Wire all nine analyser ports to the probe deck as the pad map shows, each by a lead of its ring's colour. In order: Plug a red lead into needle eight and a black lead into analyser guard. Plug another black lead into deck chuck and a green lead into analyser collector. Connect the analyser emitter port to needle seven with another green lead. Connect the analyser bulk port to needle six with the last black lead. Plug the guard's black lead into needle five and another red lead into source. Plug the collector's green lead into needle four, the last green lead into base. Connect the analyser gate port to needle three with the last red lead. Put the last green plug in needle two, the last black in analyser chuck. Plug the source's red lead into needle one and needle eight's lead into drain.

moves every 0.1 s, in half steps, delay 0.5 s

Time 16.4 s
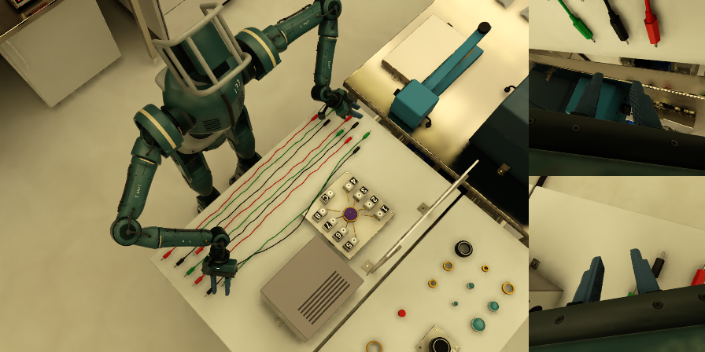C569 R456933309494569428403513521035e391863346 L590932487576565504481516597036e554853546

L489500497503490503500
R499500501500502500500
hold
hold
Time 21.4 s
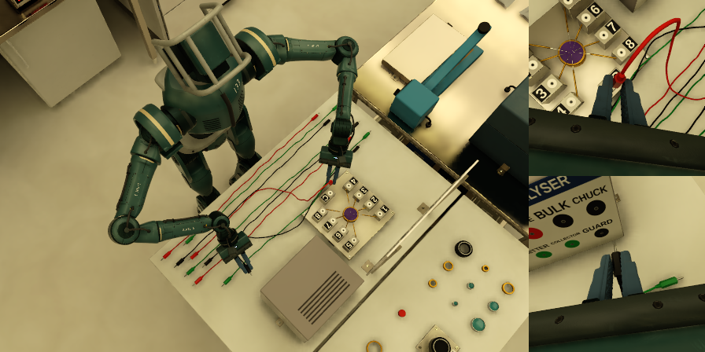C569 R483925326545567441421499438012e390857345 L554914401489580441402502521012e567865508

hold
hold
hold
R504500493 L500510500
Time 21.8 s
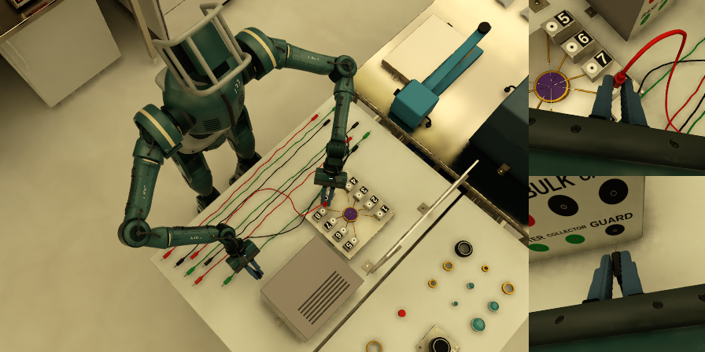C569 R490935323552567447429500430012e396862345 L549923386487575435402500519012e565872496

R508500486 L499520501503500500500
R511500483 L499526501
R512500484 L499526501
R512500487 L500524500
R511500488e514494497 L501518501
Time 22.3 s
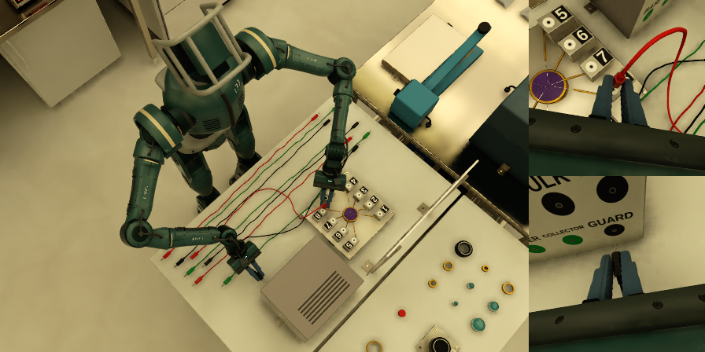C569 R491937323552567447429500430012e397862345 L549926386488575435402500519012e565873495

R511500488 L500516500
R511500488 L500516500
R515496484 L502524504
R517494480 L502532507
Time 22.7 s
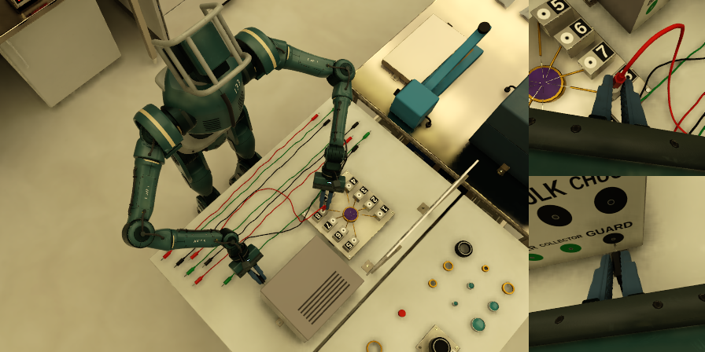C569 R493937320552567447429500430012e399862344 L549930386487576436402500519012e564875495

R519492477 L499536510
R521492473 L500542511
R519490474 L499538510
R518492476
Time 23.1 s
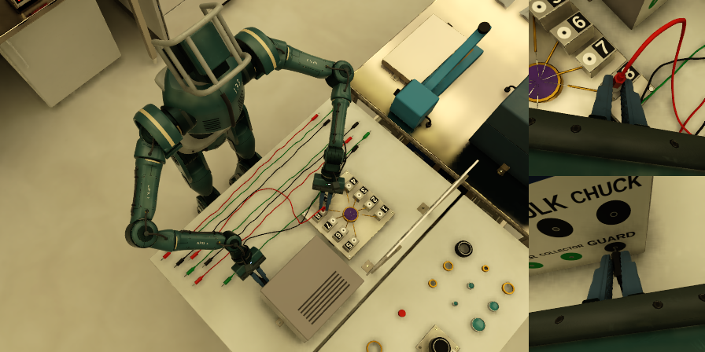C569 R495937317552567447429500430012e402861344 L549933386488575435402500519012e563876494

R514494483 L499528507
R508496489 L500518506
R503498497 L500506503
R499498501 L501498501
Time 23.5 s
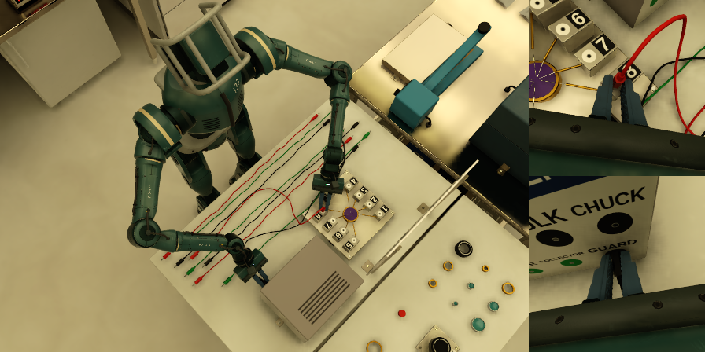C569 R496937316551569448429500430012e404861343 L549936386488573433402501519012e563878495

R497498503 L501496501
hold
hold
R499498501499500499510 L501498501500500500510
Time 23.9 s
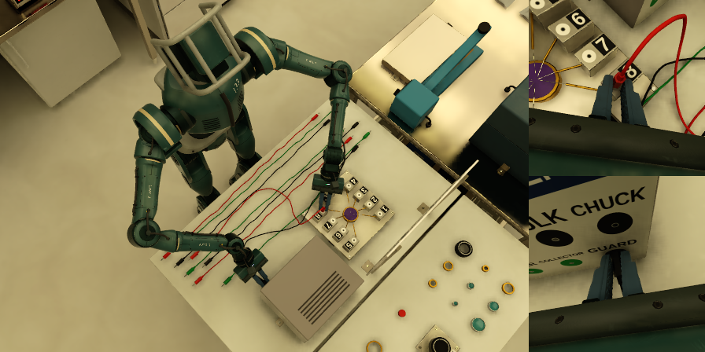C569 R497937316551568448429500430012e404861343 L549936386488574434402500519012e563878495

R500498500499500499508 L501500501500500500508
R499500501 L501498501e504490499
R499500501 L500496500e504490499
R497498503 L500494500
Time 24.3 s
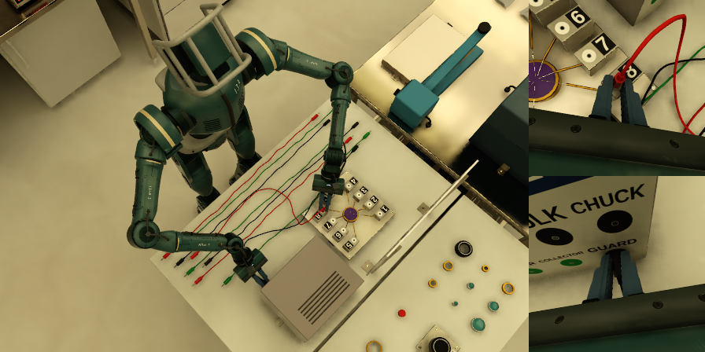C569 R496937316552567447429500430012e403862344 L549936386487576436402499519012e563878494

R496494504 L500494506
R494488506 L503488511
R490482507500502500500 L506480520501500499500
R475470515500508500500 L511470541506500497500
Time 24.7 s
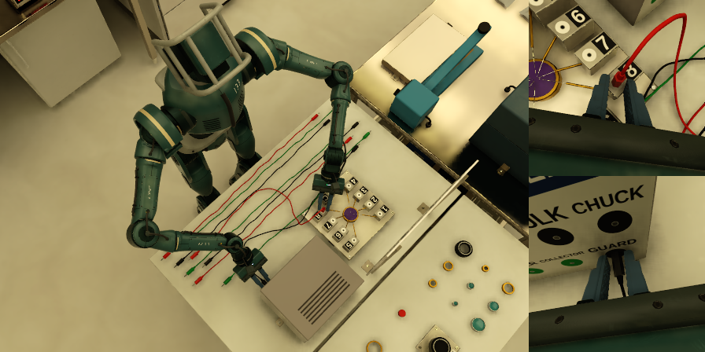C569 R496937316553566447429500430020e403862344 L549936386487576436402499519020e563877494

R458458521500518500500 L518464565511504494500
R440456522501534501500 L529464589525510485500
R428462523501550501500 L538470605542514477500
R425476520500556500500 L539480607552518472500
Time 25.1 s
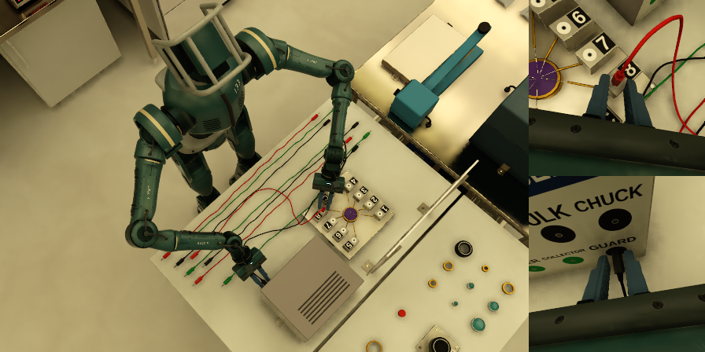C569 R495935317552566447429500430020e401861344 L549934387487576436402500519020e564876495

R425484517499558501500 L540486602555520472500
R427490516500560503500e514504497 L540492600556520471500
R430494516501560501500 L540498597556518471500
R431500514500560500500 L537502594556518471500e505474486
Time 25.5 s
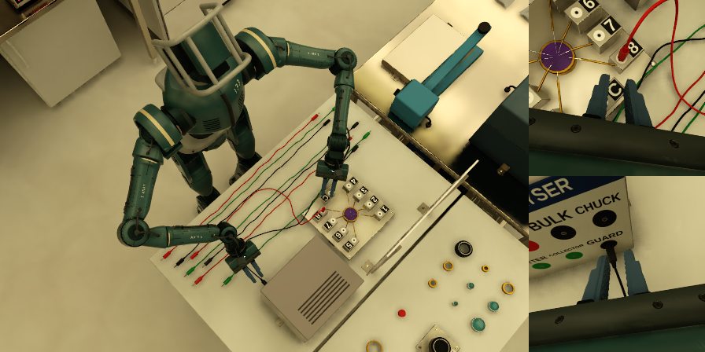C569 R487927321545567440420500441020e395858344 L553927400490582444403503522020e566869505

R431504514500560500500 L537504591556518471500
R430506513501560501500 L539506593557520469500
R428510511501558501500 L540510594556520471500
R428512511499558501500 L543514600556518471500
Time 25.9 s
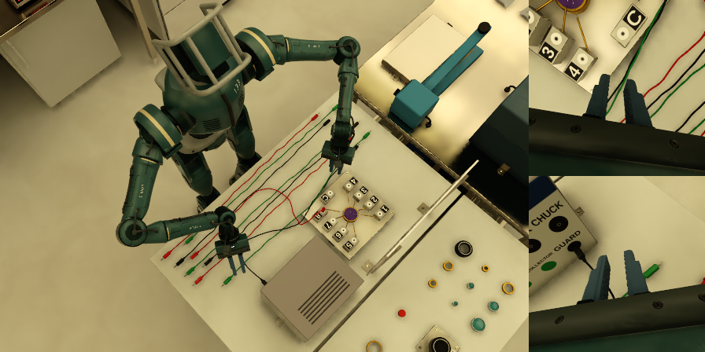C569 R471923325516567427402500478020e395859344 L562923422504598479408512538020e568860508

R424518513499560501500 L545520604555518469500
R420528514501558501500 L546530605550518471500e497510509
R418538513501554501500 L544538601543514475500e498508517
R432546510500536500500 L539544587527508487500
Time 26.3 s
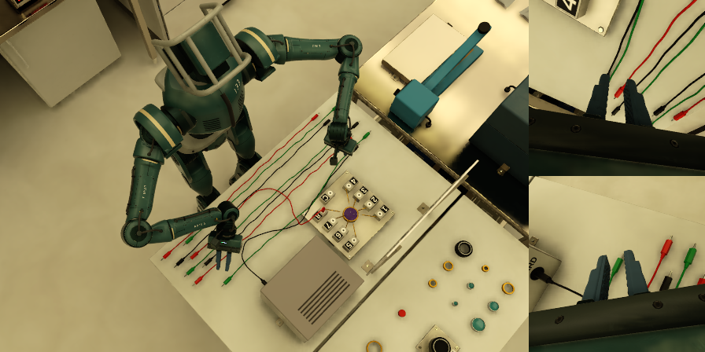C569 R457923328484567428402500522020e398862344 L570923442524596516417512555020e569856506

R451550508500514500500 L528548566
R472542503 L516544541501500499500
R487528502500500500500 L507532518
R499514501 L502516504
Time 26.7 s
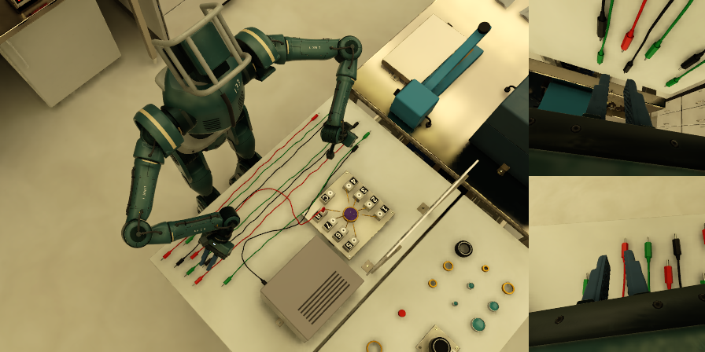C569 R440927331455567441421500561020e396866346 L579927464547576545428504569020e568857507

hold
hold
hold
R497502494 L504502501
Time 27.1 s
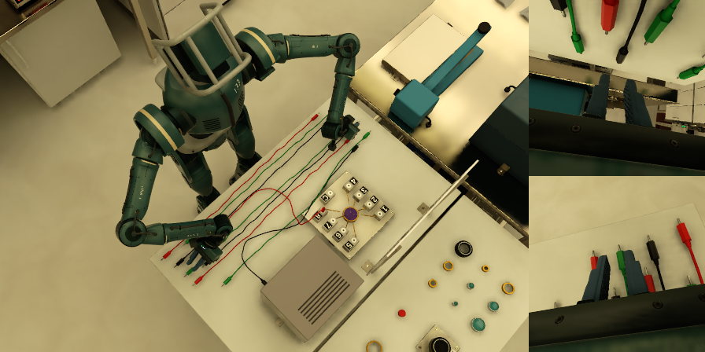C569 R429936332446567449431500573020e391869348 L586936478553567552431500572020e567859513

R493506493 L509506505
R487514490500498500500 L512514511500502500500
R484522488500496500500 L514524514
R488530489 L512530511
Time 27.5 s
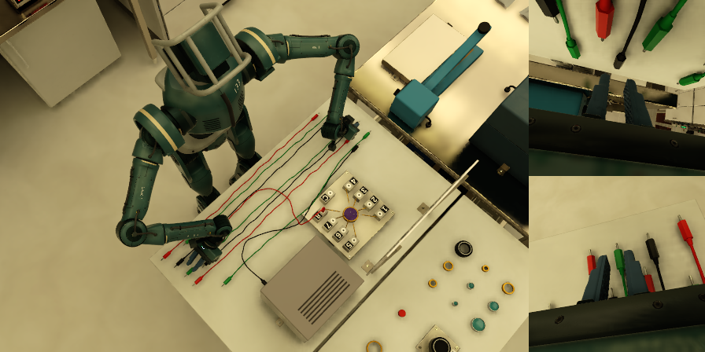C569 R429938332446567449432500573020e391870348 L586938479554567552430500572020e567860513

R493532493 L507532507
R497526497 L503526503
R499516499 L501516501
R500508500
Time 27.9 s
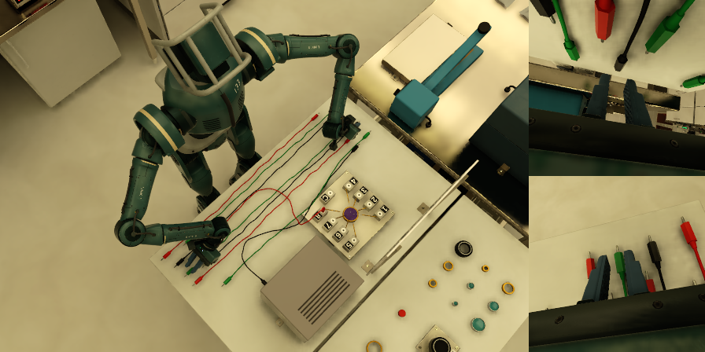C569 R427940331446567448431500572020e390870348 L588941481554567551431500572020e567860513

L500502500
hold
hold
R501500501500500500480 L500502500500500500480
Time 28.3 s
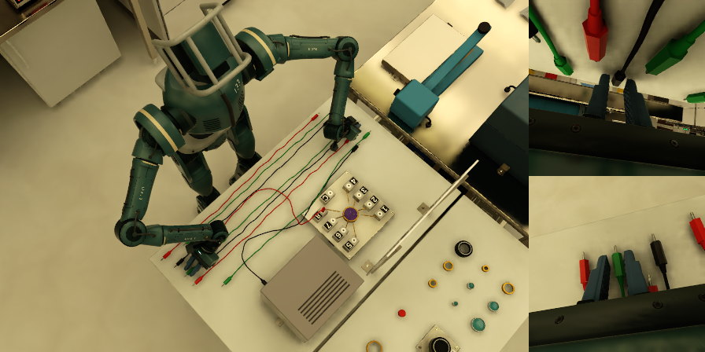C569 R425946329447567448430500572020e390871349 L589946482554567551431500573020e566863513

hold
hold
hold
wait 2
R501494499 L500496497
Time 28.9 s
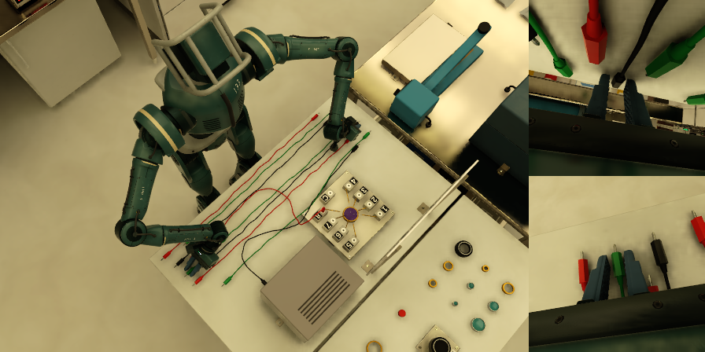C569 R425947329447567448430500572019e390872349 L589947482554567551431500572017e566863512

R500484500e498486496 L497484494
R504464501500498500500 L493464487497500503500
R510440504500492500500 L484442479493498504500
R523420508500480500500 L477424464482494510500
R540406511500462500500 L471416444465488519500
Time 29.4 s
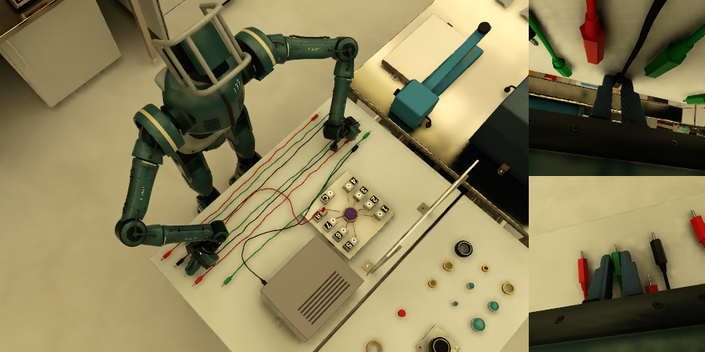C569 R425947330447567448430500572012e390872349 L589947482554567551431500572012e566863512

R558408512500448500500 L466422431452484526500e496460533
R574422515500442500500 L465434424448482528500e496464527
R587440517499438501500 L464446419447482529500
R594458515499438501500 L464458416445482531500
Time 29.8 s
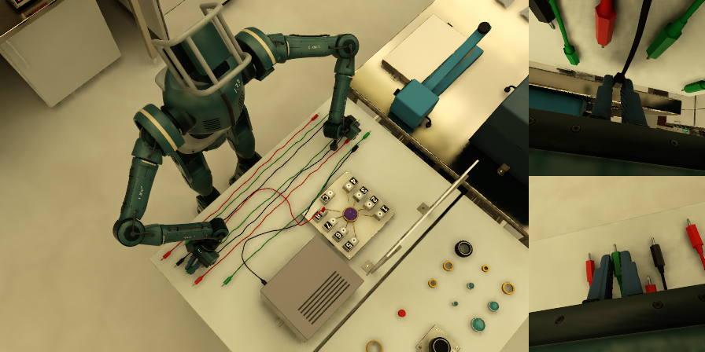C569 R427939330448567447428500570012e389868348 L587940479553569550431501572012e567860514

R595476514500438500500 L466468414445482531500
R598488514501436499500e520486494 L467474413445480531500
R599500512499438499500 L466482412445482531500
R602510509499438499500 L466488409445482531500
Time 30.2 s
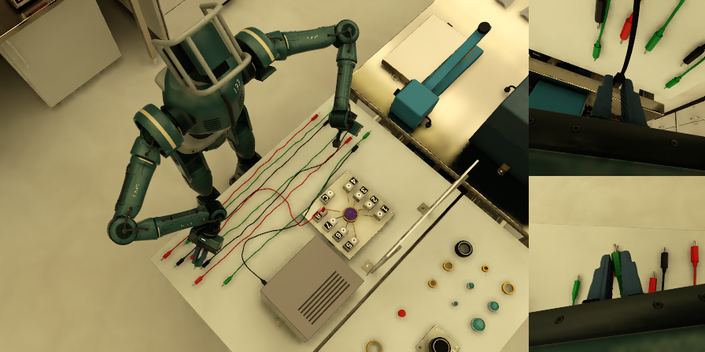C569 R438921333469567433409500542012e387861347 L580924466535589530423510563012e566852521

R603524505501438499500 L466494406444482529500
R606534502501436499500 L464502402444482529500
R605546498501440499500 L461512396448482528500e504522484
R602560489500446500500 L461526390451482528500
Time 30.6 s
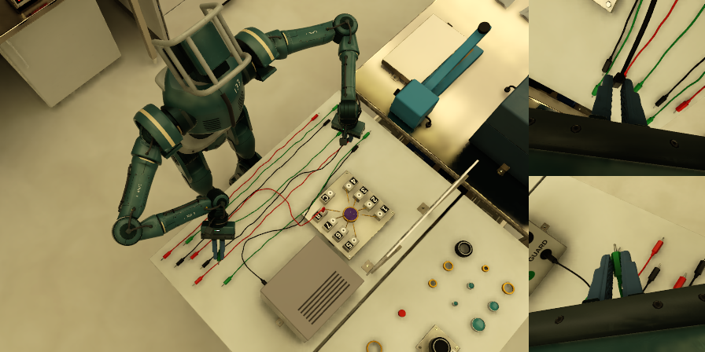C569 R459914336502567426400500497012e392859345 L573916448512599495412513546012e565851524

R587566481501462499500 L465542400464486521500
R566564477501482499500 L472556423482494510500
R545554479 L481554451
R527540484 L490544476499500499500
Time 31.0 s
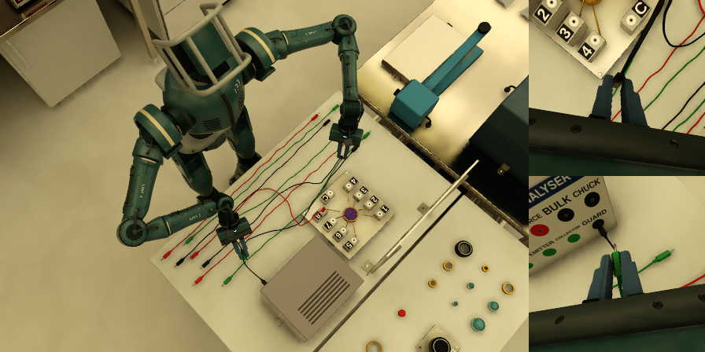C569 R481918337535567434412500453012e396859344 L565915428494590457405508529012e565854525

R510522490 L497528492
R501508496
hold
hold
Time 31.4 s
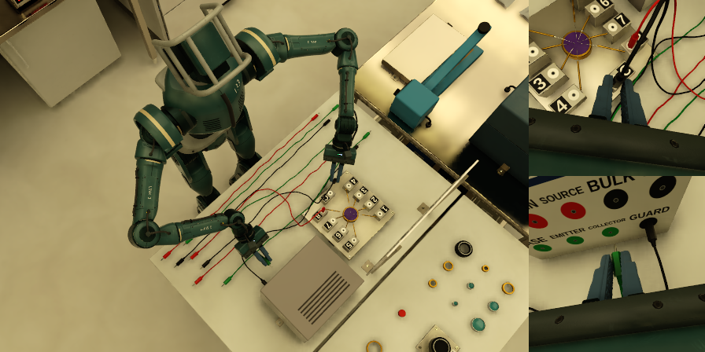C569 R499931334552567447429500430012e405863344 L558922407487575435402499518012e566861516

hold
R504500496 L500506500503500500500
R507502493499502499500e511498500 L500510500504500501500
R510502493 L501512499
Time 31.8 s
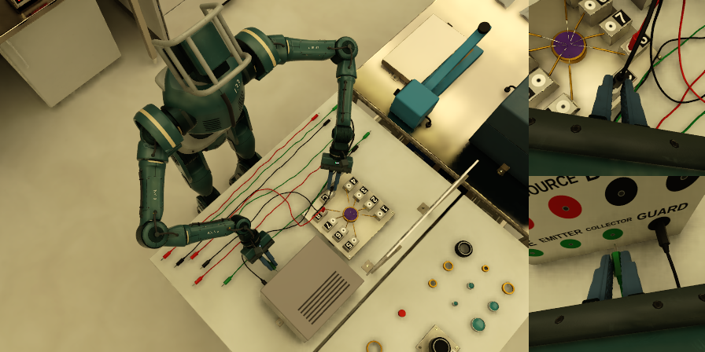C569 R503937332552567447429500430012e409866344 L557928404488574434402500518012e566865512

R510500493 L501512499
R510498490 L500514500
R511498488 L499514501
R511500488 L500516500
R512500487 L500518500
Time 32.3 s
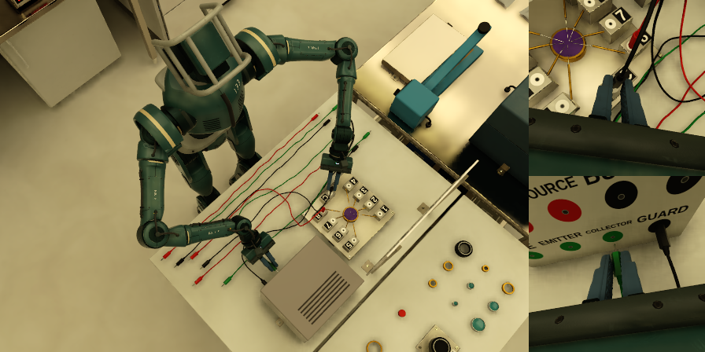C569 R503937331552567446428500430012e410866344 L557929404487575435402499518012e566865511

R514496483 L499524504
R518494478 L499532507
R519492474 L499538510
R522492471 L499546510
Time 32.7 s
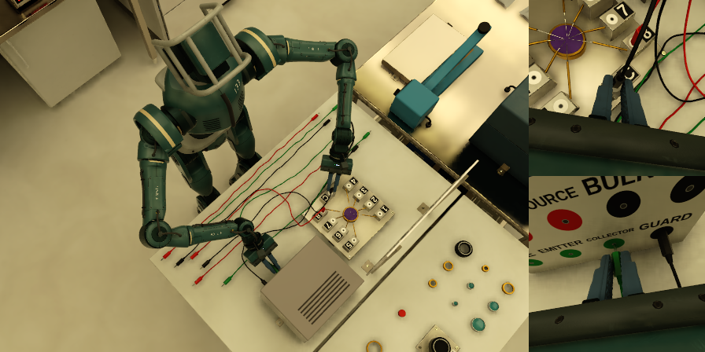C569 R506937329552566446428500430012e412865344 L557932404487575436402499518012e566866510

R519492474 L499538510
hold
R514494480 L499528507
R508496489 L500518506e504492490
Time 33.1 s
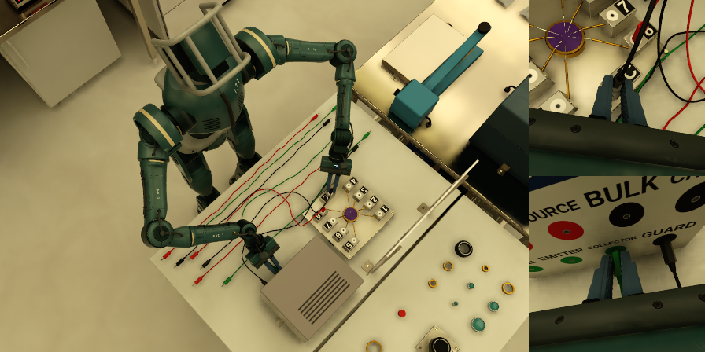C569 R507937327552567447428500430012e413865344 L557934404488574434402500518012e566868510

R503498494 L500506503e505486491
R499498501 L501496501508500500500e503492494
R499500501
L501494501
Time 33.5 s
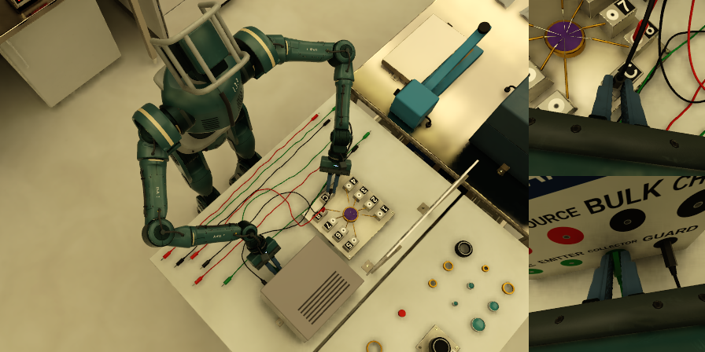C569 R508937327551568448428500430012e414864344 L557936404488572432402501518012e565869510

R499498501
hold
hold
R500498500500500500510 L501498501500500500510
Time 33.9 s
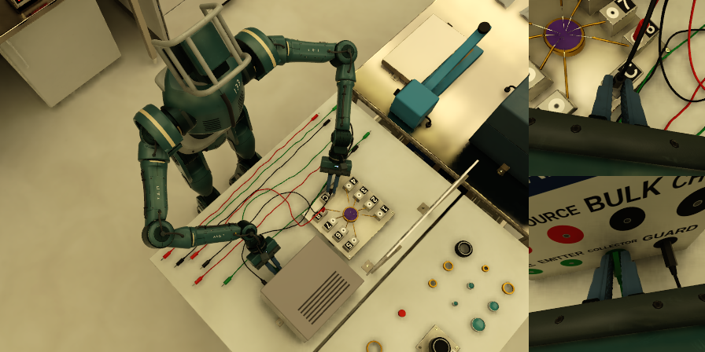C569 R508937327552567447428500430012e413865344 L557936404487575435402499518012e566867509

R500500500500500500508 L501500501500500500508
R499500501 L501498501
R497502503 L501498501
R497498503 L499494501
R497494503 L499494504
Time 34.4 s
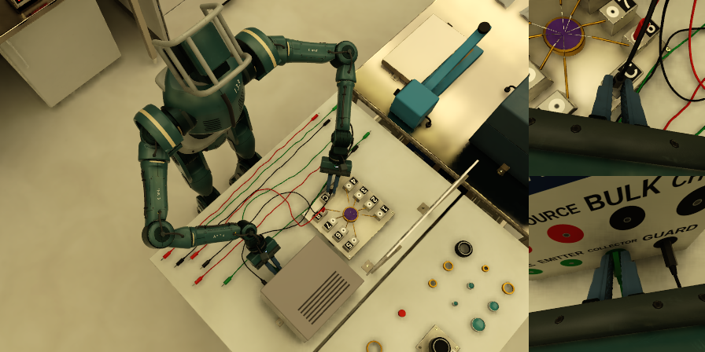C569 R508937327552566446428500430012e413865344 L557935404487576436402499519012e566867509

R494486503 L503488511
R489480506500502500500 L506480520501500499500
R479468510500512500500 L515468542510504493500
R466458512500526500500 L525460563522508488500
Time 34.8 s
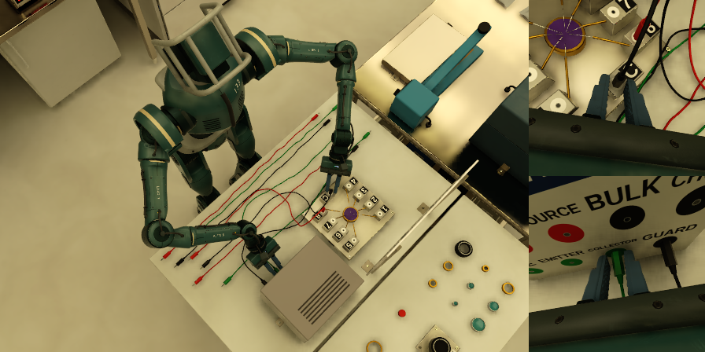C569 R507937327552566446428500430020e413865344 L557935404487576436402499518020e566867509

R456458511500542500500 L535462576538514481500
R448464505500554500500 L543470580550518474500
R445474500501560501500 L544482578556520471500
R445482497501562501500 L544490575557520469500e509470473
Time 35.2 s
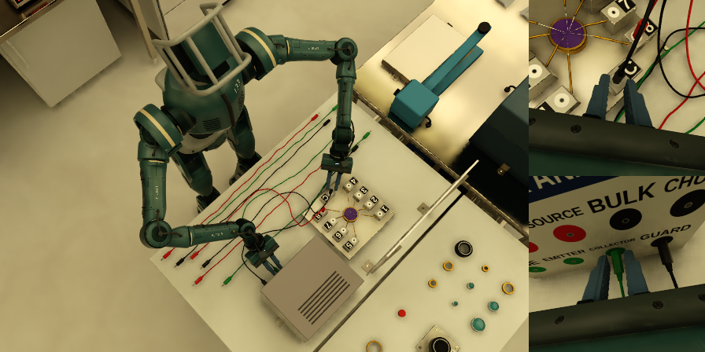C569 R506934328552566446428500431020e411864344 L558932406488576436402500518020e566865512

R445490494500562500500 L545496571557518469500e511470463
R443496493499562501500e528510505 L547498570559518468500e512480459
R446502490500560503500e526510505 L544502567557520469500e508490457
R449504490501560501500e521514507 L544506567559520471500e506492456
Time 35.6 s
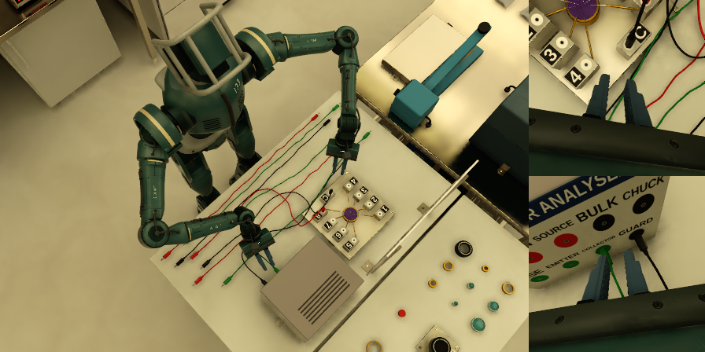C569 R497926330535566434412501453020e411863344 L565925421494590458404507528020e567857517

R445512488501562501500e516520507 L548512568557518469500
R445518488500560500500e514522508 L550518570559518468500
R446528487500560500500 L552526572557520469500
R447536486500558500500e510516507 L554534574553518471500
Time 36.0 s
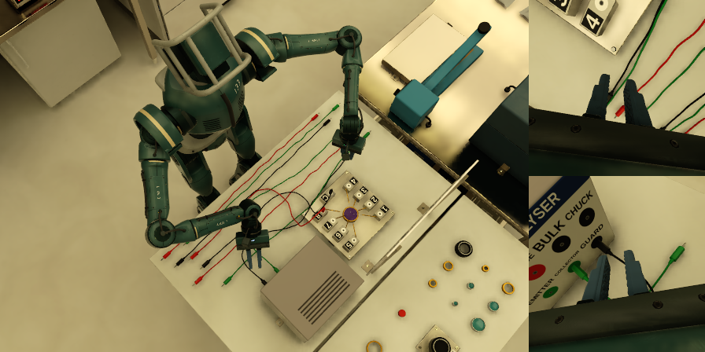C569 R485923329503567425400501497020e416865345 L574923437513599497412513546020e568852512

R454548487500544500500e507510504 L551548568539512479500
R466552489500526500500e504510504 L541556556522508488500
R479544496501512501500e500516506 L523548533508504494500
R490530499 L510536515
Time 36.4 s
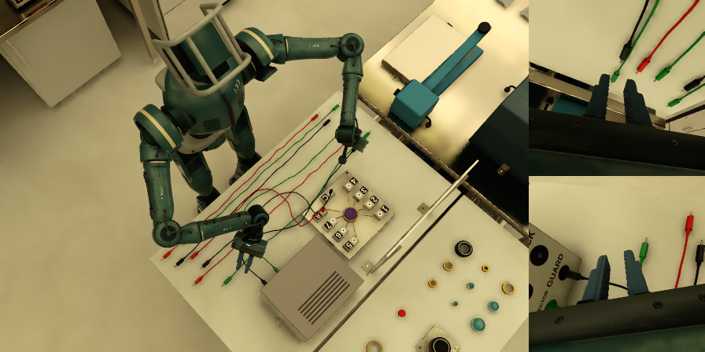C569 R474925326470567432409500540020e420869346 L584925451536587533422508562020e569851503

R500516500 L503518503
R501506499 L500506500
hold
hold
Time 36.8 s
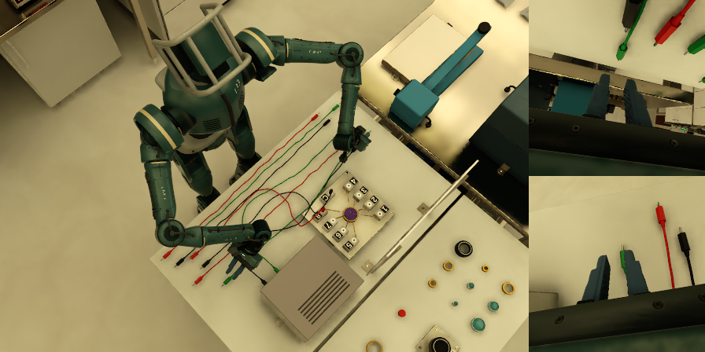C569 R464934324450567445426500568020e421872347 L595934465552568552430500571020e569856500

hold
R497502497 L503502503
R493504493 L509506508
R488514489499502499500 L513514512500498500500
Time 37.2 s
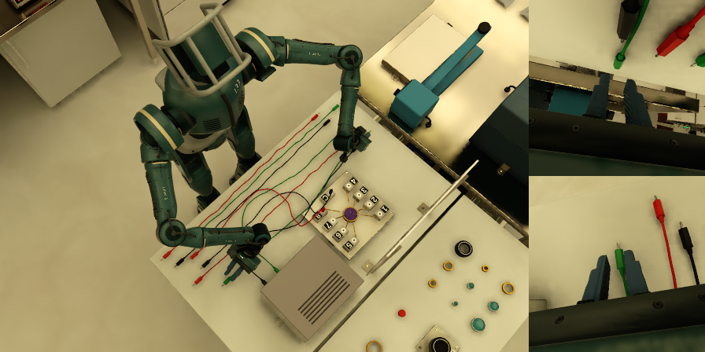C569 R463939324449567446427499569020e421874348 L596939467553567552430500572020e569858500

R487524488499504499500 L516522512
R487530490 L513530510500498500500
R493532493 L510534507
R497524497 L504526504
R500516500 L501516501
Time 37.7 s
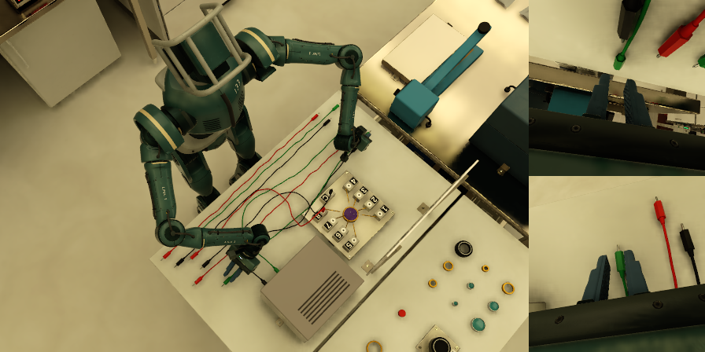C569 R462939322449567446428500569020e421874348 L597939468553567552430500571020e569858500

hold
hold
hold
R500502500500500500480 L500502500500500500480
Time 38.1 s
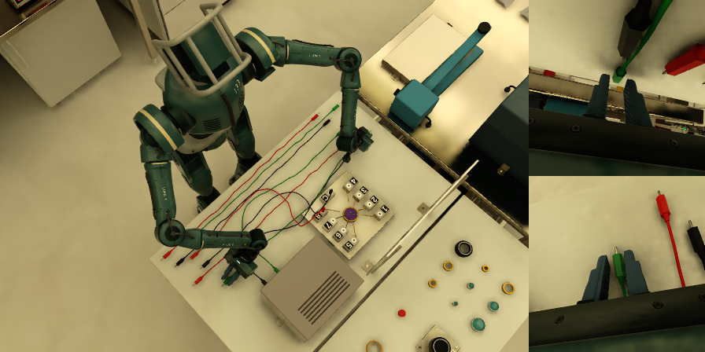C569 R460945321448567447429500570020e420876349 L599946470552567553429500570020e568861500

hold
hold
hold
hold
hold
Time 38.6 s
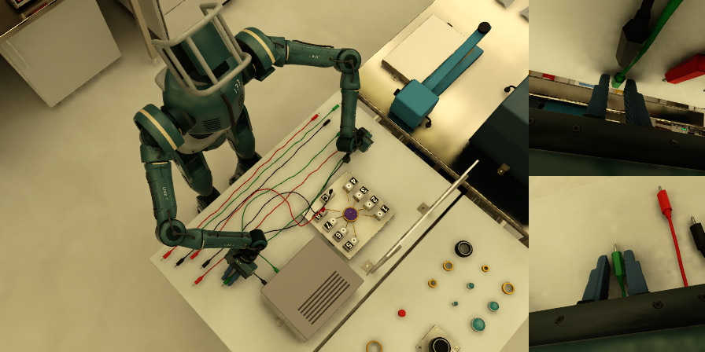C569 R460947321448567447429500570020e421877349 L600947470553567553429500570020e568862499

R501496499 L500496497
R501486499 L497484494
R501466501500498500500 L491462486497500503500
R506444506500492500500 L484438473494498506500e506464506
R514426511500478500500 L474422455485496510500
